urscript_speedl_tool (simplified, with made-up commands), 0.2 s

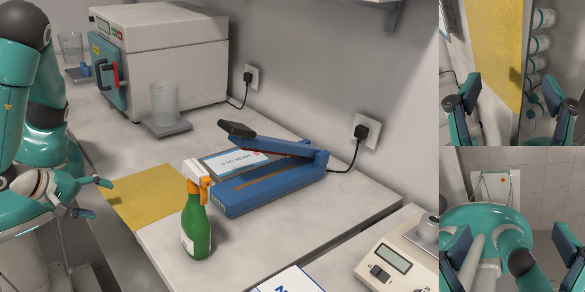R -594 231 423, 0 100 0, -83 0 -55, 96. L -276 555 677, 65 61 44, -51 79 -34, 76. Camera 596, 1 51 86, 100 -2 0

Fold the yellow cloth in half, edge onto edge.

right: speedl(in_tool([0.000, 0.000, 0.000, 0.00, 0.00, 0.00]), a=5)
right: rq_move(0)
left: speedl(in_tool([0.001, 0.006, 0.059, 0.00, 0.00, 0.00]), a=5)
left: rq_move(54)
